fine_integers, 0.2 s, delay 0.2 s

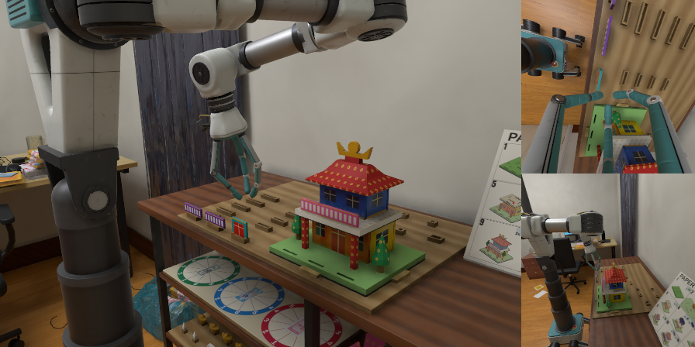R 368 5 134, 21 -7 -98, 93 -30 22, 22, tips 0 -18 200, 15 9 200, -15 9 200. Base. Camera -213 -733 432, 63 74 -26, 76 -65 -4
36786,488,13447,23921,17408,1937,2183,0,-1766,19962,1509,857,19962,-1462,853,19964,0,0,0

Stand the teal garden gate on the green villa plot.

35676,2077,9568,20980,20984,2383,2250,0,-1802,19974,1549,892,19978,-1513,870,19981,0,0,0
